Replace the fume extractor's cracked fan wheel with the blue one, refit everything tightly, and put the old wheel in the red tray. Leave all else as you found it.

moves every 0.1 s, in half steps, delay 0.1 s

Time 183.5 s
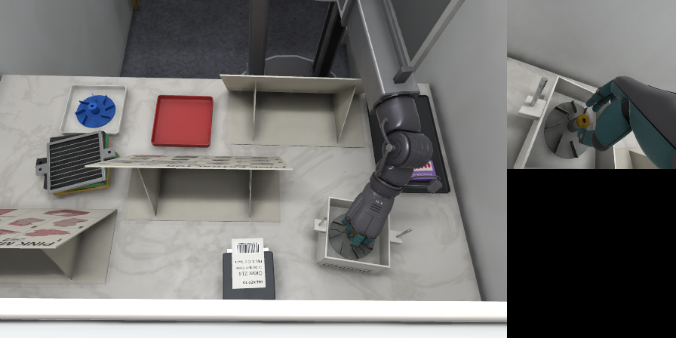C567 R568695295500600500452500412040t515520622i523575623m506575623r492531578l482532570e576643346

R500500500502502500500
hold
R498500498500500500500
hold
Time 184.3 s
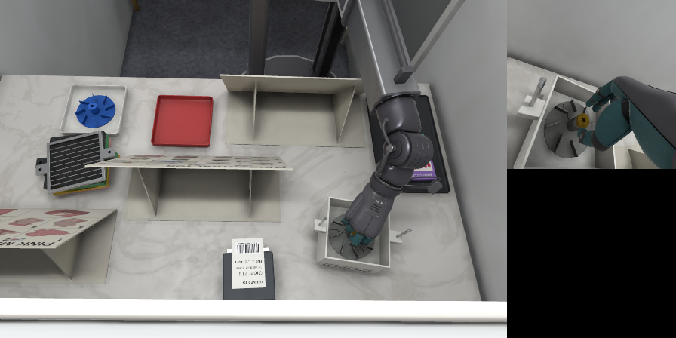C567 R568695295499600500456500410040t515520622i523575623m506575623r492531578l482532570e575643346

R500500498498466500500
R500500498498466500500
R498502498498466500500
R498502500500466500500
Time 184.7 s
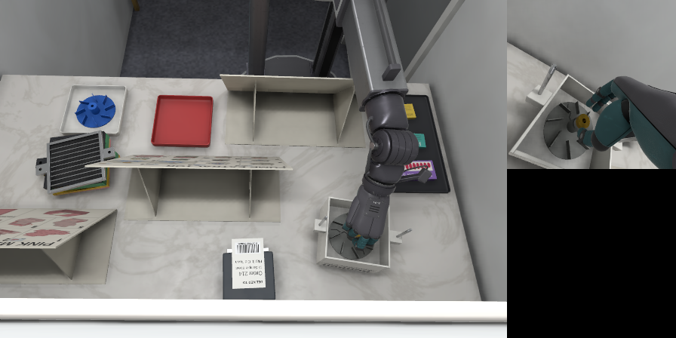C567 R569695295499600499477499403040t515520622i523575623m506575623r492531578l482532570e570643348

R500500500500466498500
R500500498498466498500
R498502498498466498500
R498502498498466500500
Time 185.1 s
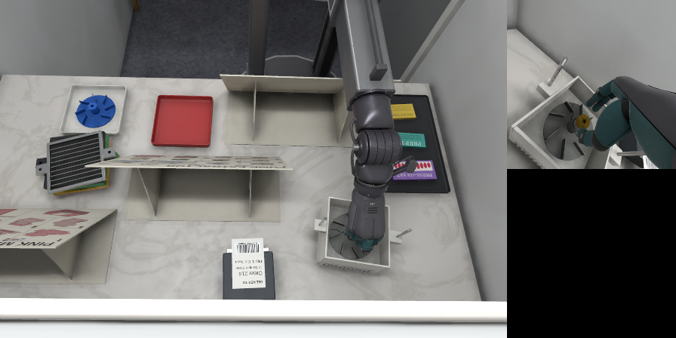C567 R569695295500600498506498400040t515520622i523575623m506575623r492531578l482532570e563643349

R498502498500466500500
R498502500500466498500
R500500500498466498500
R500500498498466498500
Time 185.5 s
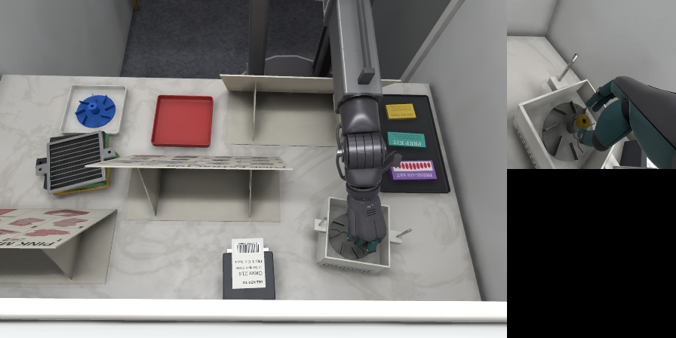C567 R569695295500600497531497405040t515520622i523575623m506575623r492531578l482532570e557644347

R498504498500468498500
R498514498500476498500
R498522496500484500500
R493518484500492500500
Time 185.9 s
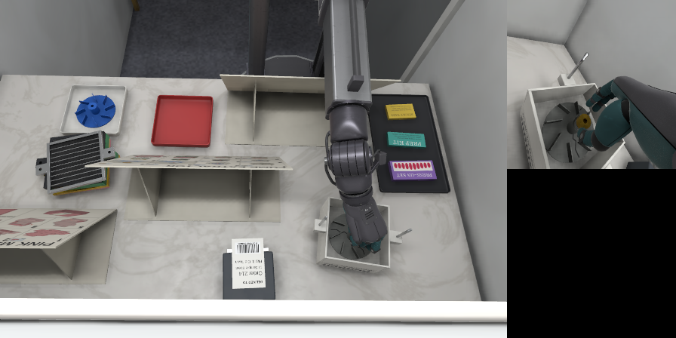C567 R569697294502600496550496414040t515520622i523575623m506575623r492531578l482532570e552645344

R489506472
R495500466
R505498468
R515498476500500500500t501503499
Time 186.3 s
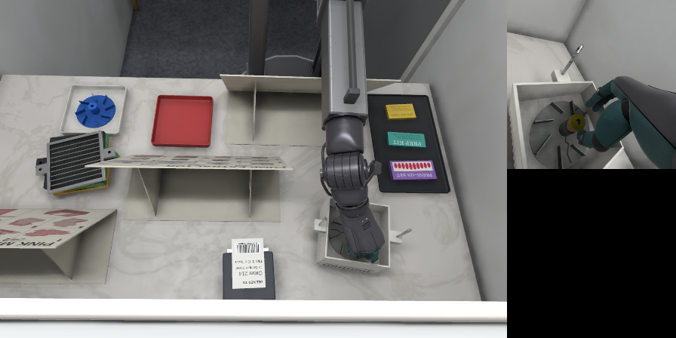C567 R568699289502600496552496415043t514518622i523575623m506575623r492531578l482532570e550648338

R522500485
R526500495t503503499
R526500503t505504500
R524500511t508504500
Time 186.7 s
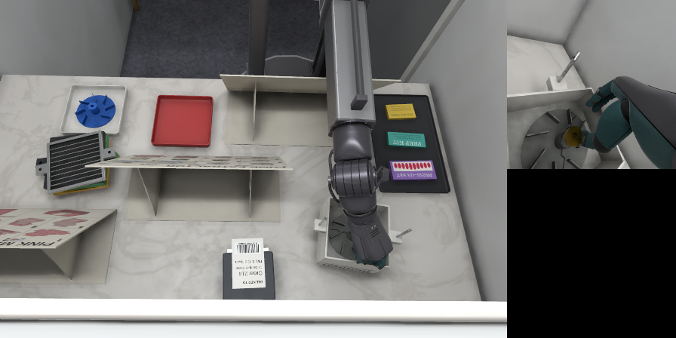C567 R572699286502600496552496415040t508520621i523575623m506574623r492531578l482532570e553647334

R521500521t511501501
R511502526t511496501
R499502528t509491502
R487502524t505489502
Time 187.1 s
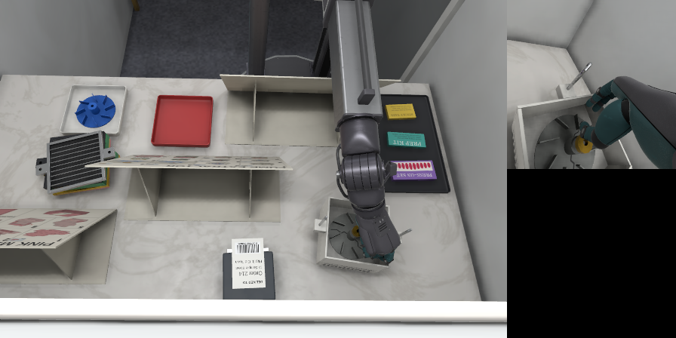C567 R576698289502600496552496415031t518529620i523575623m506575623r492531578l482532570e557647337

R477502517t501488503
R474502509t498492502
R474500499t495493501
R476500489t492496500
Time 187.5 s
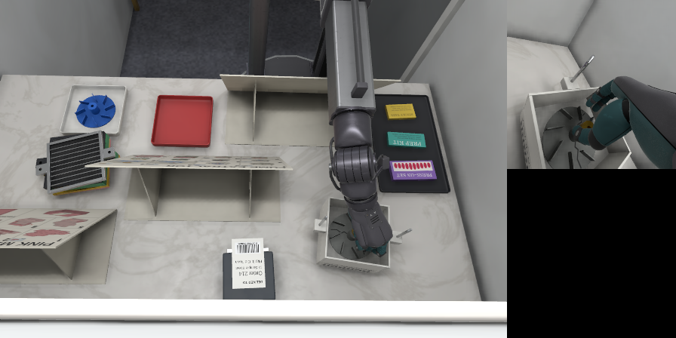C567 R571699293502600496552496415044t523517623i523575623m506575623r492531578l482532570e554647341

R483500481t493500500
R491500476t492504499
R501500476t495506499
R511500478t497509499
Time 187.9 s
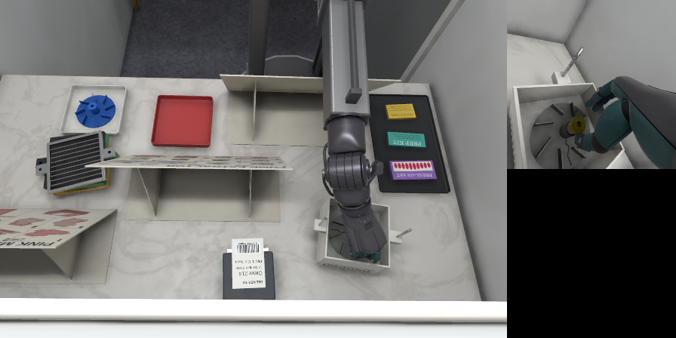C567 R569699289502600496552496415048t513512623i523575623m506575623r492531578l482532570e551647338

R516500485t500508499
R522498493t503509499
R524498501t505506499
R524500511t507504500
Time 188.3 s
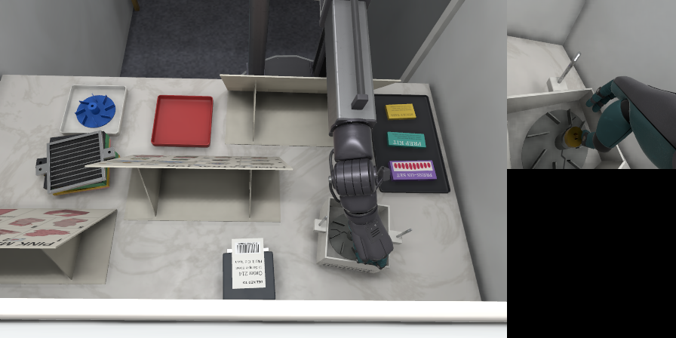C567 R572698286502600496552496415039t508521621i523575623m506575623r492531578l482532570e553647335

R519502521t508501501
R509502526t508497502
R497502526t507493502
R487502524t505489502
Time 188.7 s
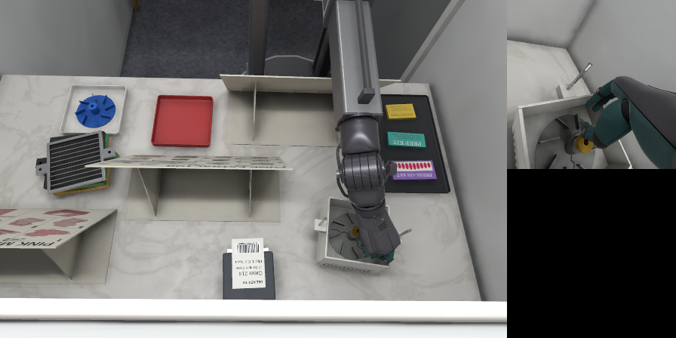C567 R576698290502600496552496415030t516530620i523575623m506575623r492531578l482532570e557647338

R479504517t502487502
R474504509t498486502
R470502499t494488502
R474500489t492491501
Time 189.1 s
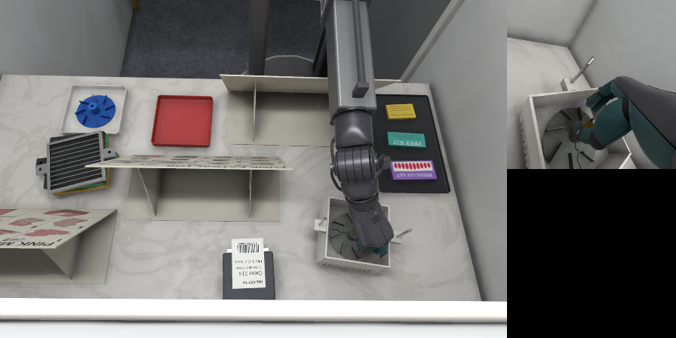C567 R572698293502600496552496415041t524519622i523575623m506575623r492531578l482532570e554647341

R479500481t490497500
R489500476t492502499
R501500476t494505499
R511500480t497505499
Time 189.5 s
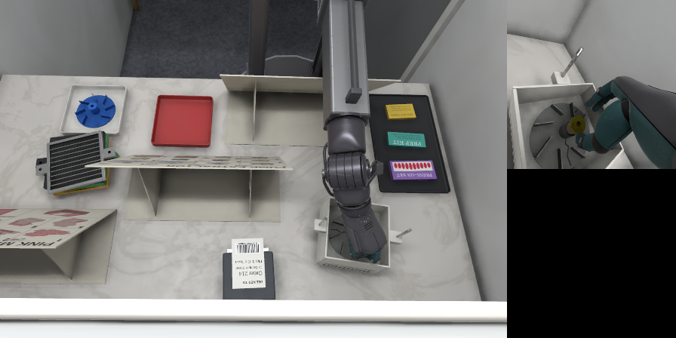C567 R569698289502600496552496415047t513513622i523575623m506575623r492531578l482532570e551647338

R516500485t500506500
R522500493t503506500
R524500501t505506500
R524500511t508506500
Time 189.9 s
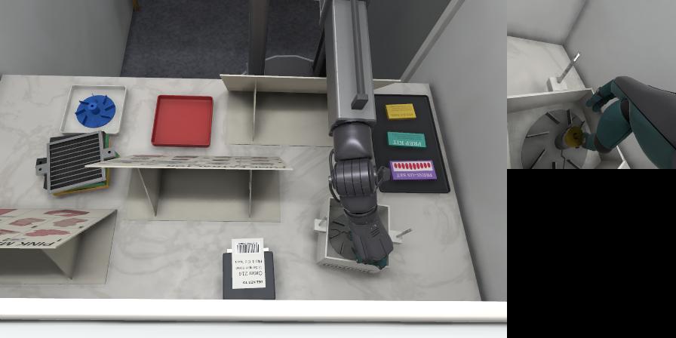C567 R572698286502600496552496415043t506517622i523575623m506575623r492531578l482532570e553647335

R519500519t511504500
R511500526t513499501
R499502528t512493502
R487504526t508489503
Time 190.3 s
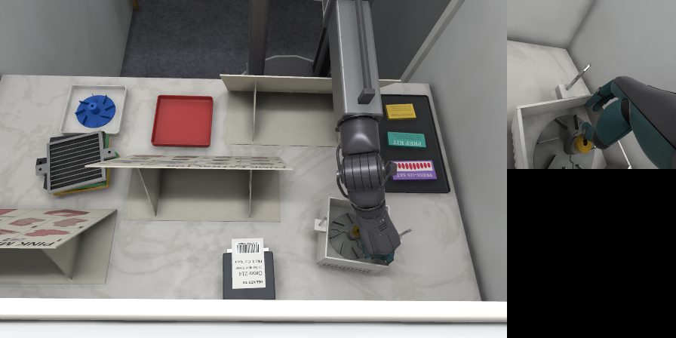C567 R576698289502600496552496415030t516530620i523575623m506575623r492531578l482532570e557647337

R479504519t503488503
R474502509t498487502
R472500499t496492501
R476500489t493495500
